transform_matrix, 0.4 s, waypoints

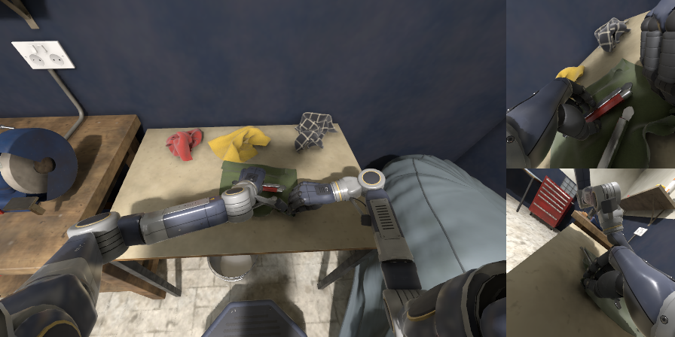R 411 -146 823, 0 53 -85, 2 85 53, 0, tips 16 47 123, 22 58 126, 4 44 124, -13 47 122, -28 49 109. L 511 -47 822, 30 -9 -95, -91 28 -31, 26, tips 15 -26 125, 21 -67 125, 4 -67 125, -13 -67 122, -27 -69 109. Base. Head -3 50. Camera 110 -5 1402, 64 -3 -77, -5 -100 0
right matrix: -1.000 0.018 0.005 0.411 0.018 0.851 0.525 -0.146 0.005 0.525 -0.851 0.823; gripper: 0.000; thumb: 0.016 0.047 0.123; index: 0.022 0.058 0.126; middle: 0.004 0.044 0.124; ring: -0.013 0.047 0.122; little: -0.028 0.049 0.109
left matrix: -0.298 -0.908 0.295 0.511 -0.955 0.283 -0.093 -0.047 0.000 -0.309 -0.951 0.822; gripper: 0.026; thumb: 0.015 -0.026 0.125; index: 0.021 -0.067 0.125; middle: 0.004 -0.067 0.125; ring: -0.013 -0.067 0.122; little: -0.027 -0.069 0.109
base: 0.000 0.000 0.000
head: -0.054 0.872

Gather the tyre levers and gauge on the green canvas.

right matrix: -1.000 0.018 0.005 0.411 0.018 0.851 0.526 -0.146 0.005 0.526 -0.851 0.824; thumb: 0.018 0.065 0.115; index: 0.020 0.045 0.121; middle: 0.004 0.041 0.122; ring: -0.013 0.048 0.122; little: -0.028 0.050 0.109
left matrix: -0.265 -0.929 0.260 0.510 -0.964 0.255 -0.072 -0.046 0.001 -0.270 -0.963 0.832; ring: -0.013 -0.066 0.122
